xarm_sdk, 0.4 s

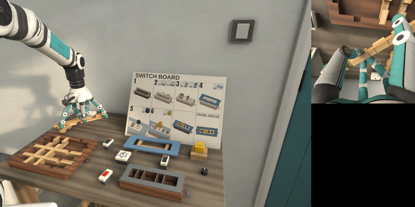R 612 -46 93, 1 0 -100, 92 39 1, 14, tips 0 -15 146, 92 -30 144, 8 12 146, -8 12 146, -92 -30 144. Base. Camera -176 -328 497, 91 -5 -40, -6 -100 -2
arm.set_servo_cartesian([612.2, -46.3, 93.3, 179.6, 0.2, 112.8])
arm.set_gripper_position(76)
arm.move_thumb(0.0, -15.5, 146.5)
arm.move_index(91.7, -29.6, 144.1)
arm.move_middle(8.2, 12.2, 146.3)
arm.move_ring(-8.4, 12.4, 146.2)
arm.move_little(-91.9, -30.0, 143.8)
base.move(0.0, 0.0, 0.0)

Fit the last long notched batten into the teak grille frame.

arm.set_servo_cartesian([539.8, -6.2, 89.7, 180.0, -0.2, 81.3])
arm.set_gripper_position(2)
arm.move_thumb(0.0, -8.1, 142.8)
arm.move_index(88.6, -29.3, 145.0)
arm.move_middle(6.5, 7.0, 143.9)
arm.move_ring(-6.8, 8.3, 143.8)
arm.move_little(-90.0, -29.2, 144.4)
